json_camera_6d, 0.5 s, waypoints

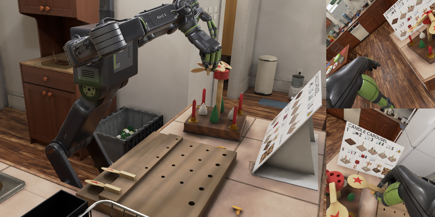R 168 -145 1138, 10 85 51, 80 24 -55, 1, tips 15 34 124, 16 57 126, 7 44 66, -10 42 58, -21 41 53. L 188 -355 1565, -3 93 37, -91 -18 37, 96, tips 15 12 123, 21 -106 124, 4 -106 125, -13 -107 122, -28 -104 102. Base. Camera 563, 3 -93 -37
{"right": {"position": [0.168, -0.145, 1.138], "rotation": [0.592, -0.467, 0.657, 0.800, 0.237, -0.552], "gripper": 0.001, "thumb": [0.015, 0.034, 0.124], "index": [0.016, 0.057, 0.126], "middle": [0.007, 0.044, 0.066], "ring": [-0.010, 0.042, 0.058], "little": [-0.021, 0.041, 0.053]}, "left": {"position": [0.188, -0.355, 1.565], "rotation": [-0.409, 0.326, -0.852, -0.912, -0.179, 0.369], "gripper": 0.096, "thumb": [0.015, 0.012, 0.123], "index": [0.021, -0.106, 0.124], "middle": [0.004, -0.106, 0.125], "ring": [-0.013, -0.107, 0.122], "little": [-0.028, -0.104, 0.102]}, "base": [0.000, 0.000, 0.000]}

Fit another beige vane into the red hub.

{"right": {"position": [0.217, -0.187, 1.186], "rotation": [0.843, -0.355, 0.404, 0.517, 0.327, -0.791], "gripper": 0.000, "thumb": [0.016, 0.041, 0.123], "index": [0.017, 0.050, 0.123], "middle": [0.007, 0.044, 0.065], "ring": [-0.010, 0.042, 0.058], "little": [-0.021, 0.040, 0.053]}, "left": {"position": [0.188, -0.355, 1.566], "rotation": [-0.409, 0.325, -0.853, -0.912, -0.180, 0.369], "gripper": 0.096, "thumb": [0.015, 0.012, 0.123], "index": [0.021, -0.106, 0.124], "middle": [0.004, -0.106, 0.125], "ring": [-0.013, -0.107, 0.122], "little": [-0.028, -0.104, 0.102]}, "base": [0.000, 0.000, 0.000]}
